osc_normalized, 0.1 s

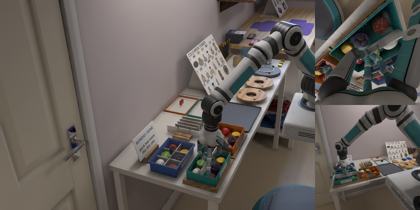R 409 468 76, 3 0 -100, 100 -2 3, 2, tips 0 -4 145, 112 -37 129, 6 9 145, -6 9 145, -112 -36 130. Base. Camera -2 1631 988, 43 -77 -47, -89 -46 -6

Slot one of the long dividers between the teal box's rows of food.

[0.000, -0.003, -0.011, 0.000, 0.000, 0.000, 1.00, 0.000, 0.000, 0.000, 0.000, 0.000, 0.000, 0.000, 0.000, 0.000, 0.000, 0.000, 0.000, 0.000, 0.000, 0.000, 0.000, 0.000, 0.000]
